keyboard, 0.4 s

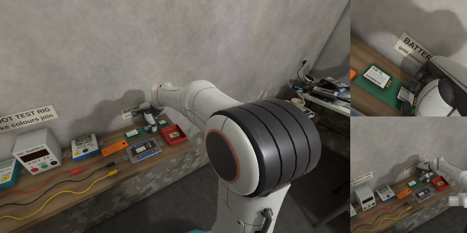R -131 538 601, -1 100 1, -50 -1 86, 14, tips 24 41 154, 25 90 156, 9 62 105, -14 57 94, -30 55 84. Camera 548, 0 61 79, 100 0 0

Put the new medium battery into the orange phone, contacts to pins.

> x14 thumb 0 4 -1 index 0 -4 0 middle 0 0 -7 ring 0 1 -6 little 0 0 -4
